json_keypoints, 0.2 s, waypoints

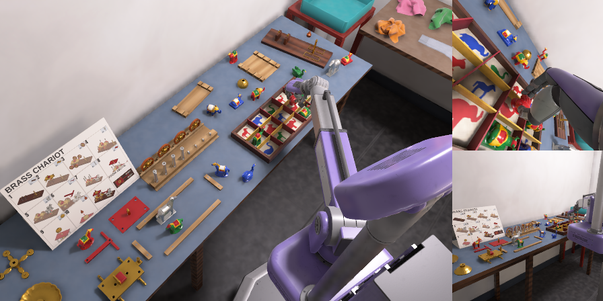R 706 -388 93, 9 -28 -96, 97 25 2, 24, tips 15 27 122, 24 64 123, 6 67 123, -8 30 72, -16 30 63. Base. Camera -113 593 1405, 46 -35 -82, -55 -84 5
{"arm": {"points": [695.5, -354.4, 207.4, 685.1, -393.1, 92.2, 727.3, -382.3, 93.0], "thumb": [15.0, 26.7, 121.8], "index": [24.1, 63.7, 122.9], "middle": [6.2, 66.9, 123.2], "ring": [-8.3, 29.7, 72.3], "little": [-15.6, 29.6, 62.7]}, "base": [0.0, 0.0, 0.000]}

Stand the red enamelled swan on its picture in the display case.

{"arm": {"points": [693.7, -354.0, 191.4, 690.1, -391.6, 76.6, 718.1, -384.7, 77.1], "thumb": [17.0, 48.1, 114.1], "index": [21.7, 52.0, 120.1], "middle": [5.3, 55.1, 118.8], "ring": [-8.6, 29.9, 71.8], "little": [-14.6, 29.8, 63.6]}, "base": [0.1, 0.0, 0.000]}
